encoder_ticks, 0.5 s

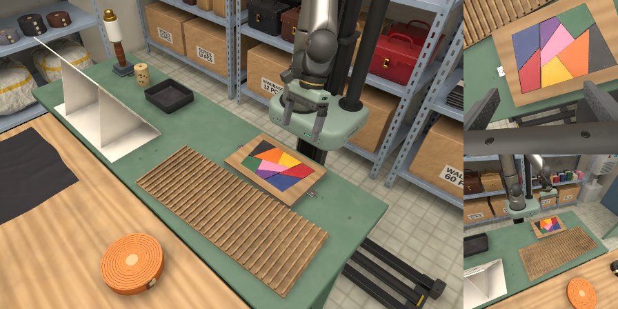R joints -38 -11 -1 138 -14 34 62, 337 186 895, 35 10 -93, -23 -95 -19, 106. Torso joints 358. Base. Camera 959 547 1481, -50 -51 -70, -70 71 -2
1616,1919,2035,3620,1894,2433,2758,106,358,0,0,2048

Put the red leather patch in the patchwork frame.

1594,1856,1972,3656,1989,2432,2637,110,358,0,0,2048
